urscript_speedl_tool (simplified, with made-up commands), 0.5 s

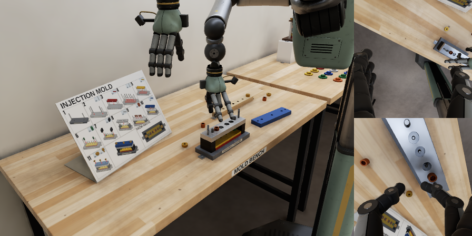R 124 511 1070, -1 100 -5, 35 -5 -93, 26, tips 0 -23 145, 23 103 129, 0 21 147, -23 101 131. L -26 243 836, 0 100 0, 38 0 92, 126, tips 0 76 145, 23 -74 147, 0 -74 147, -23 -74 147. Base. Camera 655, -2 45 89, 100 4 0

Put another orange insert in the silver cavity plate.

right: speedl(in_tool([0.031, -0.208, 0.049, 0.00, 0.02, 0.43]), a=5)
right: rq_move(195)
right: set_thumb([0.000, 0.000, 0.000])
right: set_index([0.000, 0.000, 0.000])
right: set_middle([0.000, 0.003, 0.000])
right: set_ring([0.000, 0.000, 0.000])
left: speedl(in_tool([0.000, 0.001, 0.000, 0.00, 0.00, 0.00]), a=5)
left: rq_move(0)
left: set_thumb([0.000, 0.000, 0.000])
left: set_index([0.000, 0.000, 0.000])
left: set_middle([0.000, 0.000, 0.000])
left: set_ring([0.000, 0.000, 0.000])
set_base([0.000, 0.000, 0.000])
